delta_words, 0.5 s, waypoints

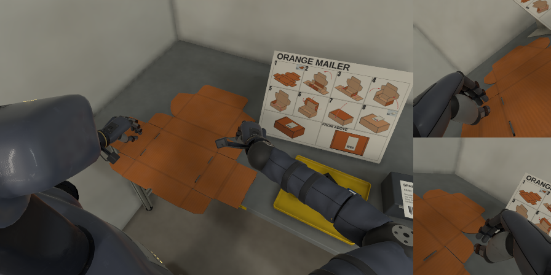R 54 701 547, -25 91 32, 20 -27 94, 8, tips 15 35 124, 21 58 126, 4 58 126, -12 59 122, -28 61 109. L -300 730 618, 24 89 39, -46 46 -76, 6, tips 15 -36 124, 21 -58 125, 4 -58 125, -12 -59 122, -28 -60 109. Base. Camera 1675, -6 78 63, 100 7 0

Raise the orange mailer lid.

R left 1 up 2 near 1 tipaway 0 close 1t500499500i500500499m500500500r500499500l500499500 L left 1 up 1 near 3 tipaway 0 close 1t500500500i500500501m500500500r500499500l500500500 B463499535
